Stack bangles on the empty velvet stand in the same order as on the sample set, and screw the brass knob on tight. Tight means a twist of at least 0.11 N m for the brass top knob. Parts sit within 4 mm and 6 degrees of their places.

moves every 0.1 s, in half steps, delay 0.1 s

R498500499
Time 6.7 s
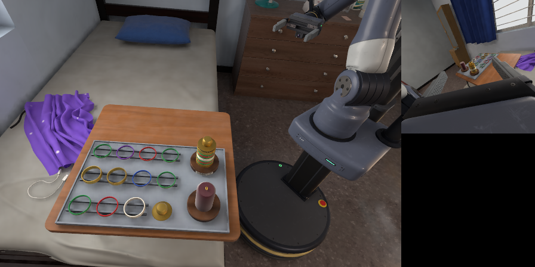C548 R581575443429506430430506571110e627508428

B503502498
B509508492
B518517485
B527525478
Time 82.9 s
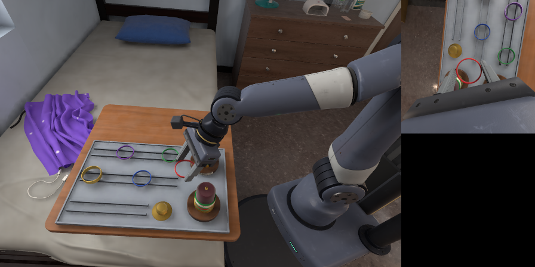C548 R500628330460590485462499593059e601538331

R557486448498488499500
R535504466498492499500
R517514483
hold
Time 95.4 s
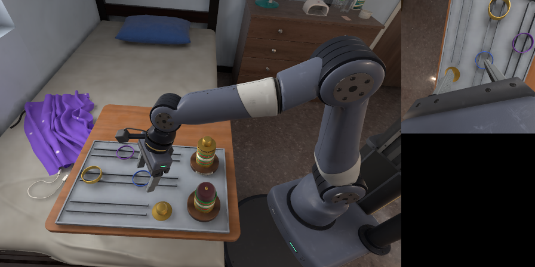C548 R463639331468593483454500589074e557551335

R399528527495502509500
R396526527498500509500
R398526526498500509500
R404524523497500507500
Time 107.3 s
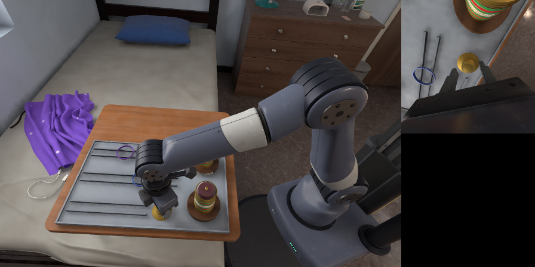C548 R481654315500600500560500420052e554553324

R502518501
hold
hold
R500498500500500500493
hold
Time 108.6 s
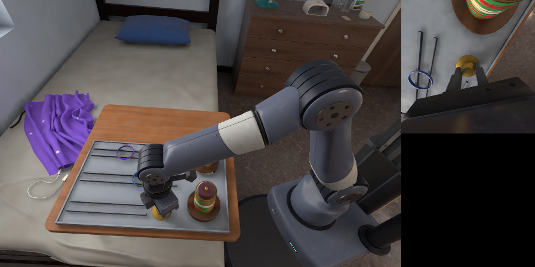C548 R481656316500600500560500420031e553554324

R502500501500500500493
R502500501
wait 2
R502478501
R502452501500498500500
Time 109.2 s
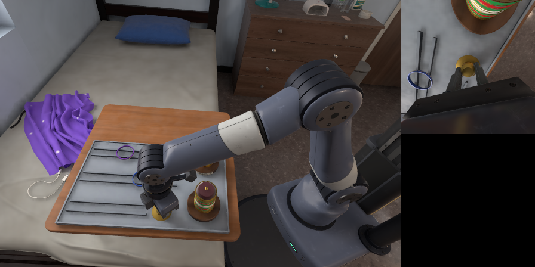C548 R481656315500600500560500420031e554553324

R509424502500486500500
R519408502500468500500
R533408503500442500500
R545420505501420498500
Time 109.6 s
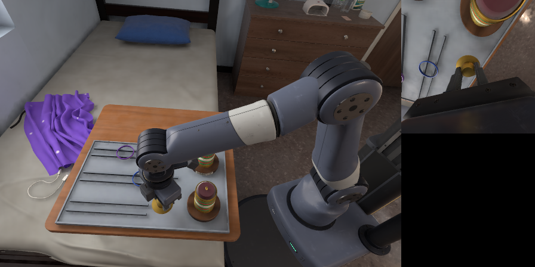C548 R484639316500600500573500432031e564548326

R551440507501408498500
R553458507501404498500
R553470507501402498500
R552476506501402498500
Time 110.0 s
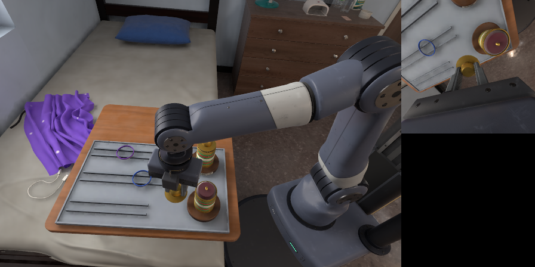C548 R495627317500600500600500495031e577542327

R552482506500402497500
R553484507500402497500
R551486507501404498500
R552488506500402500500
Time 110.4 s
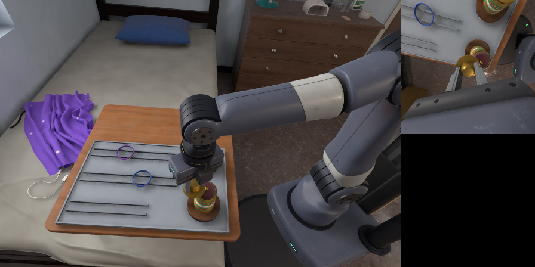C548 R506624318500600500578500563031e588539328

R549494506500408500500
R543498507501418498500
R532508505501438498500
R520514503498462499500
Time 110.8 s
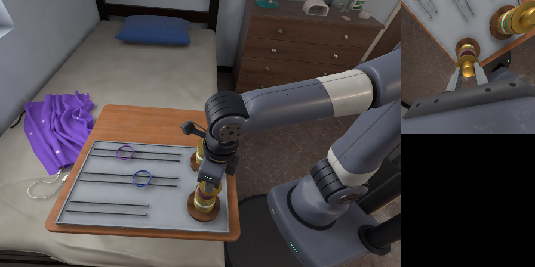C548 R516623319500600500523500597031e596538329

R509512502498482499500
hold
hold
R500498500
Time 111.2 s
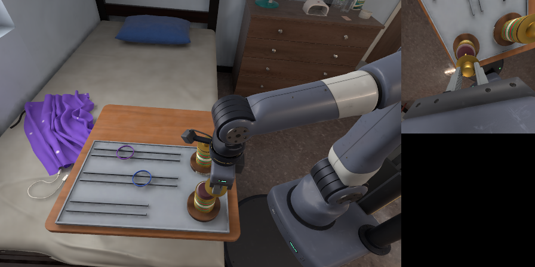C548 R518625319500600500512500599031e597538329

R497498500
R483500502
R468504505
R471510505
R485516503502500501500
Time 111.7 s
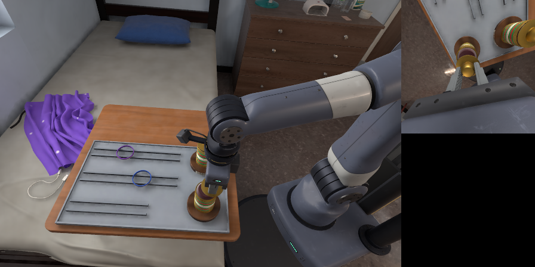C548 R513625320501600500512500599031e592539329

R493518502
R499516502
hold
hold
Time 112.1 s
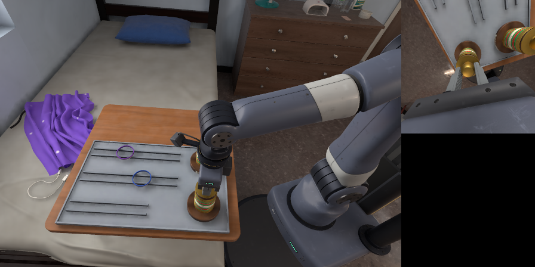C548 R512629320500600501512499599031e590539329

hold
hold
R500498500500544500500
R500498500499586502500
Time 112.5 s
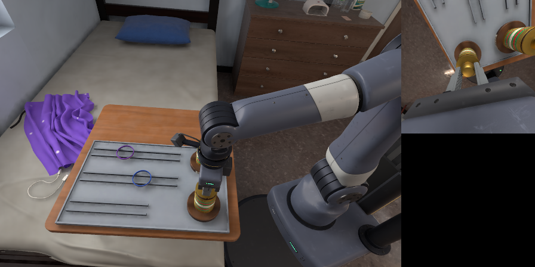C548 R512629320500600500516500599031e590539329

R500498500500602503500
R500498500500604503500
R500498500499602502500
R500498500499604502500
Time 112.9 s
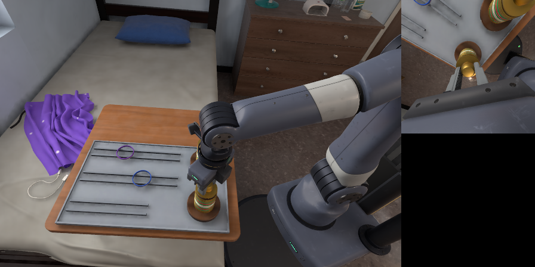C548 R512629320500600501580500560031e590539329

R500498500499604502500
R500498500499604502500
R501498498499602502500
R501498498499602502500
